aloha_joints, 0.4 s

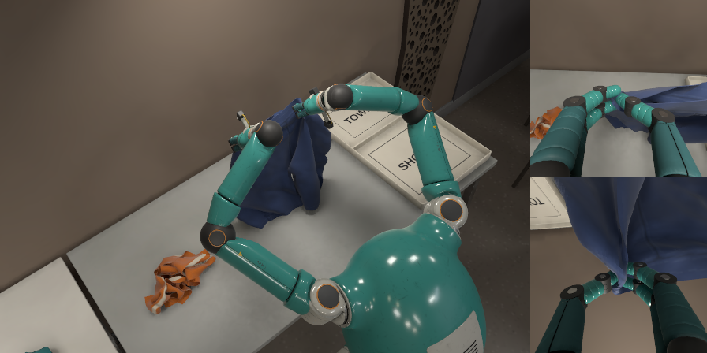R joints 139 57 -59 93 75 -100 -27, 588 -93 1233, 73 2 -69, -2 100 0, 0, tips 0 -6 142, 12 8 145, -12 8 145. L joints 136 61 -56 94 -105 101 -30, 594 138 1232, 72 1 -69, 2 -100 1, 0, tips 0 4 142, 12 -5 144, -12 -7 144. Torso joints 382. Base. Camera -383 630 2367, 55 -32 -77, -57 -82 -7
[2.369, 1.070, -0.980, 1.646, -1.839, 1.770, -0.521, 0.00, 0.000, 0.004, 0.142, 0.012, -0.005, 0.144, -0.012, -0.007, 0.144, 2.427, 0.988, -1.037, 1.628, 1.311, -1.747, -0.479, 0.00, 0.000, -0.006, 0.142, 0.012, 0.008, 0.145, -0.012, 0.008, 0.145, 0.382, 0.000, 0.000, 0.000]

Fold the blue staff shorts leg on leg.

[2.435, 1.085, -0.952, 1.669, -1.869, 1.781, -0.534, 0.00, 0.000, -0.014, 0.131, 0.012, 0.009, 0.137, -0.012, 0.008, 0.137, 2.493, 0.996, -1.013, 1.646, 1.270, -1.775, -0.473, 0.00, 0.000, 0.012, 0.132, 0.012, -0.008, 0.137, -0.012, -0.009, 0.137, 0.382, 0.000, 0.000, 0.000]
